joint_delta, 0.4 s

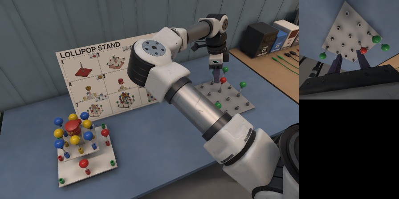R joints -13 105 95 97 62 77 -115, 620 -337 134, -21 -13 -97, 57 -82 -2, 45. Torso joints 614. Base. Camera 299 259 636, 56 -42 -72, -61 -79 -2

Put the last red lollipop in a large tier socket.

R588478522419506481470500 B500500500
